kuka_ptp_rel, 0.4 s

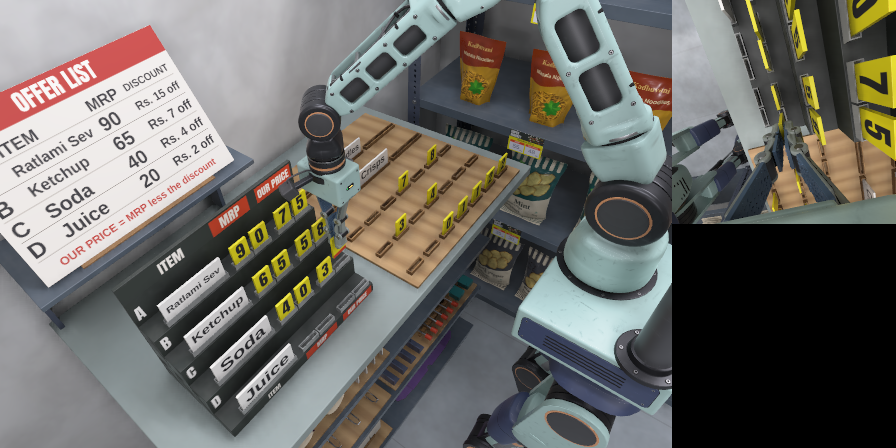R joints -1 29 30 107 -18 49 -52, 456 194 164, 0 1 -100, 100 2 0, 4. Torso joints 432. Base. Camera -25 639 847, 52 -48 -70, -75 -66 -10

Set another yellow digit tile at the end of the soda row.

PTP_REL {A1 -0.47, A2 1.38, A3 -0.50, A4 -0.18, A5 -0.54, A6 -0.55, A7 0.35}
GRIP(0.0)
